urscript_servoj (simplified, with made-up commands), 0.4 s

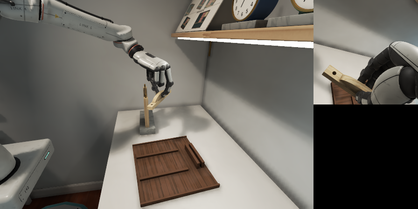R joints -25 18 89 -68 70 64, 703 145 1055, 11 -12 -99, 78 -60 15, 10, tips 21 50 177, 33 82 178, 8 81 178, -14 60 80, -31 59 72. Torso joints 465. Base. Camera 539 -476 1291, 20 88 -42, 97 -23 -2
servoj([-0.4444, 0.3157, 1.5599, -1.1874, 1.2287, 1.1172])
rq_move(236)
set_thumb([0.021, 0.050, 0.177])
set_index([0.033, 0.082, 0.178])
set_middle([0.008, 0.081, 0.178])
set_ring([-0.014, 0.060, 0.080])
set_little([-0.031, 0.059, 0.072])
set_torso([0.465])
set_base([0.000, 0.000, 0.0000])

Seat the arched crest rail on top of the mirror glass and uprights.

servoj([-0.5599, 0.2505, 1.5386, -1.0733, 1.1252, 0.9020])
rq_move(255)
set_thumb([0.024, 0.078, 0.167])
set_index([0.032, 0.069, 0.173])
set_middle([0.008, 0.067, 0.172])
set_ring([-0.014, 0.062, 0.079])
set_little([-0.030, 0.059, 0.073])
